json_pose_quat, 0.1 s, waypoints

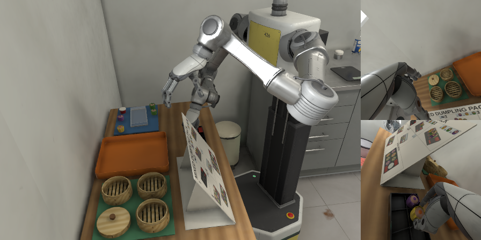R 459 -71 890, 1 1 -100, 84 54 1, 19, tips 15 27 134, 17 75 135, 7 48 68, -11 47 60. L 624 257 1330, 0 0 -100, -100 0 0, 104, tips 9 10 133, 25 -112 135, 7 -113 135, -11 -113 131. Base. Camera 921 1012 1769, -29 -79 -55, -92 38 -6
{"right": {"position": [0.459, -0.071, 0.890], "rotation": [0.003, 0.477, 0.879, 0.007], "gripper": 0.019, "thumb": [0.015, 0.027, 0.134], "index": [0.017, 0.075, 0.135], "middle": [0.007, 0.048, 0.068], "ring": [-0.011, 0.047, 0.060]}, "left": {"position": [0.624, 0.257, 1.330], "rotation": [0.001, 0.707, -0.707, -0.001], "gripper": 0.104, "thumb": [0.009, 0.010, 0.133], "index": [0.025, -0.112, 0.135], "middle": [0.007, -0.113, 0.135], "ring": [-0.011, -0.113, 0.131]}, "base": [0.000, 0.000, 0.000]}

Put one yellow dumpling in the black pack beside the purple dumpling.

{"right": {"position": [0.459, -0.070, 0.885], "rotation": [0.005, 0.479, 0.878, 0.008], "gripper": 0.004, "thumb": [0.015, 0.037, 0.131], "index": [0.018, 0.065, 0.133]}, "left": {"position": [0.624, 0.257, 1.329], "rotation": [0.000, 0.707, -0.707, -0.001]}}
